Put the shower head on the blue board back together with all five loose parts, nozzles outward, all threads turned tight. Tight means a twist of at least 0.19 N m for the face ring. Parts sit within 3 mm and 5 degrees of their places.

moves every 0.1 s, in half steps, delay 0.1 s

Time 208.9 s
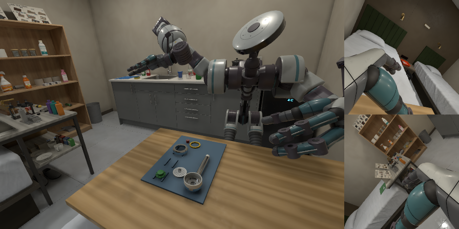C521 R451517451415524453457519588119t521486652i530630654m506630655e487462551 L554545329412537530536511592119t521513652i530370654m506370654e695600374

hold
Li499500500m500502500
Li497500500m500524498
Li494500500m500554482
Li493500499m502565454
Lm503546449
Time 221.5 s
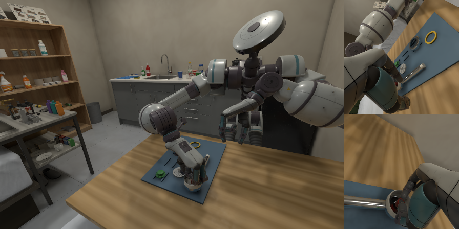C521 R512613363502600497563496422002t524540634i527571636m509554586e459591485 L556588393484588456596503472025t521473653i522411655m508446593e685579363

hold
Rt500498500i500502500
Rt500497500i499505500m500500502
Rt500495500i499507499
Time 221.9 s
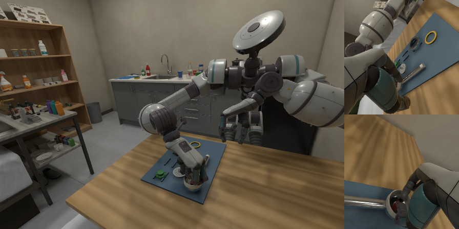C521 R512613363502600497563496422004t524539634i527573636m509554586e459591485 L556588393484588456596503472025t521473653i522411655m508446593e685579363

Rt500494501i499506499m500500504
Rt500495500m500500504
Rm500500504
hold
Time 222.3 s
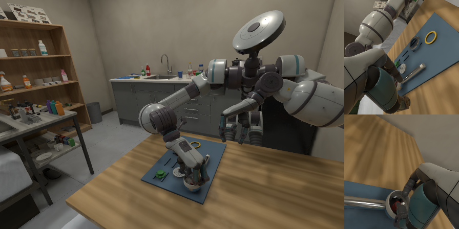C521 R512612363502600497563496422012t524534634i526579635m509554590e459591485 L556588393484588456596504472025t521473653i522411655m508446593e685579363

Rt500503500
Rt500501500i500498499
Rm500500497
R500502500t501500500m500500496
Rt501501500m500500496
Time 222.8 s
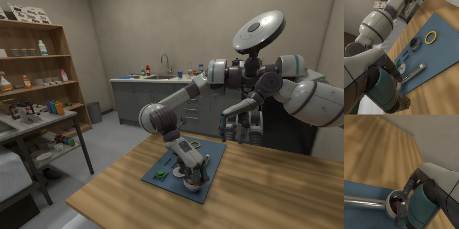C521 R512613363502600497563497422010t524535633i526578634m509554590e459591485 L556588393484588456596503472025t521473653i522411655m508446593e685579363

Rt500502500i499502501m500500503
R500500500t500499501i499505501
R499490502t500494501i499507501
R491484506t500493501i499507500
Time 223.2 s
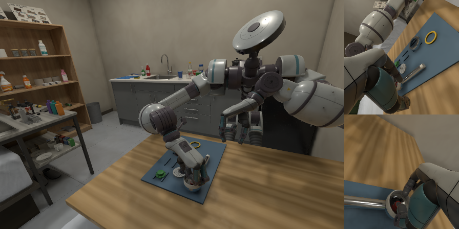C521 R512612363502600497563497422011t524536633i526581635m509554592e459591485 L556588393484588456596503472025t521473653i522411655m508446593e685579363

R469484518
R441490531t500499500i500501500 L500500500
R413496546
R394500555
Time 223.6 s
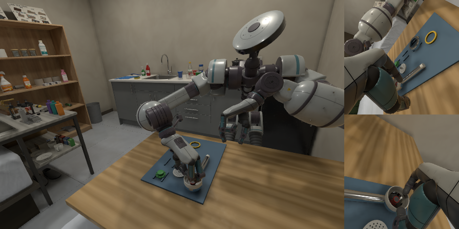C521 R504610367501600497563496422020t524530634i525586635m509554592e455588493 L556588392484588456596504472025t521473653i522411655m508446593e685579363

R391500557501502498500e475466582
R401500552e480466571
R430500538e487476549
R461500522
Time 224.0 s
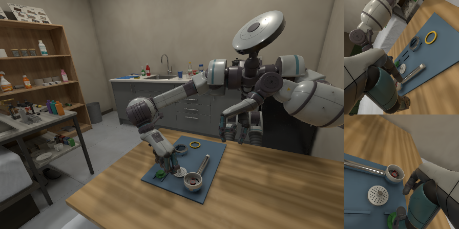C521 R485610377502600497562496422019t524530634i525586635m509554592e452583505 L555588393484588456596504472025t521473653i522411655m508446593e685579363

R485500509
hold
hold
hold
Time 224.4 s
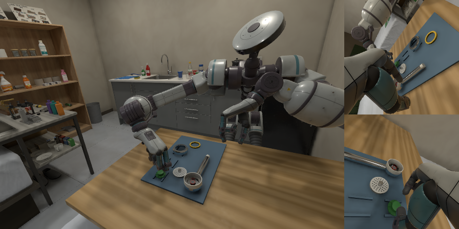C521 R480610380503600497562496422019t524530634i525586635m509554592e451581509 L556588392484588456596504472025t521473653i522411655m508446593e685579363

R499516497
R498530496
R499538497
R499530497
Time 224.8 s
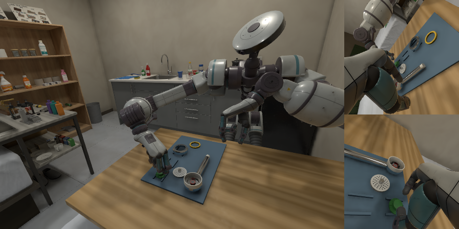C521 R480614380502600497562496422019t524530634i525586635m509554592e452583509 L556588392484588456596503472025t521473653i522411655m508446593e685579363

R501522498
R501512498
hold
R500502500
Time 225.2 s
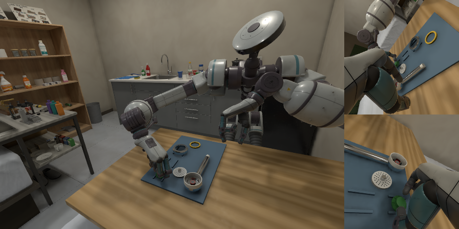C521 R480618379502600497562496422019t524530634i525586635m509554592e452584509 L556588393484588456596503472025t521473653i522411655m508446593e685579363

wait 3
Rt500504500i500496500
R500498500t500505500i501495500
Ri501495500
Ri501495500
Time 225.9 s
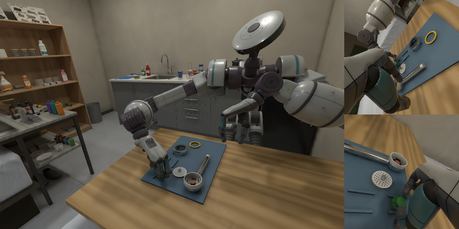C521 R480617379502600497562496422013t524534634i526582635m509554592e452584509 L556588393484588456596503472025t521473653i522411655m508446593e685579363

Rt500502500i500495500
Ri500495500
Rt500503500i501495500
Rt500499499i500499499
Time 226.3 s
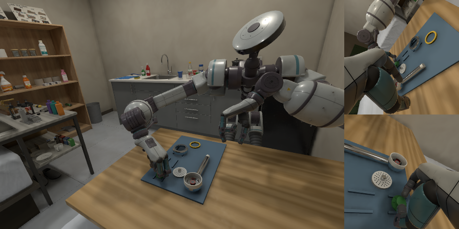C521 R480617379502600497562496422009t524536634i526577636m509554592e452584509 L556588393484588456596503472025t521473653i522411655m508446593e685579363

Rt500501498i500498498m500500499
Rt500503498i500497498m500499496
R500496500
R500490500m500500496
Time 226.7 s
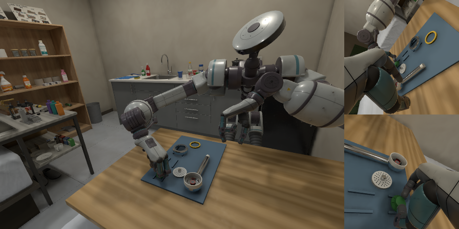C521 R480617380502600497562496422008t524536633i526576635m509554590e452584509 L556588393484588456596503472025t521473653i522411655m508446593e685579363

R503476499m500500496
R509460497500498500500m500500496
R529454485500496500500m500500496
R559466469500492500500
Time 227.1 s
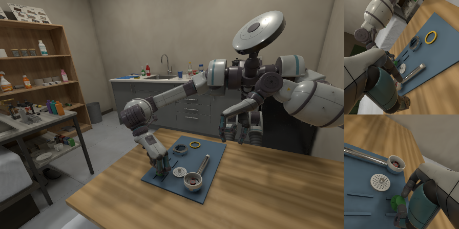C521 R481612379502600497563496422008t524536633i526576635m509554585e452583507 L556588393484588456596503472025t521473653i522411655m508446593e685579362

R583482457500490500500m500501497e513514432
R599494448500490500500e518520421
R599498448500488500500e522522419
R595502450500488500500
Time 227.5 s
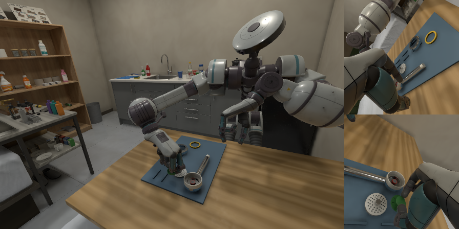C521 R498608370502600497568496427008t524536633i526576635m509555581e455587491 L556588392484588456596503472025t521473653i522411655m508446593e685579362

R575498458500492500500
R548500474500496500500
R524498489
R508500498498498499500
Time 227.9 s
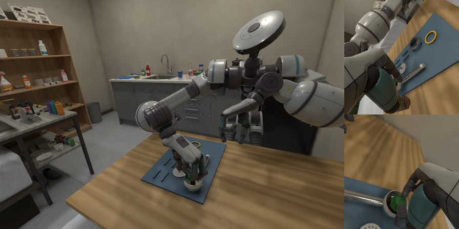C521 R512608363502600498572497430008t524536633i526576635m509555581e459589482 L556588392484588456596503472025t521473653i522411655m508446593e685579362

hold
hold
R498500499
R498502499
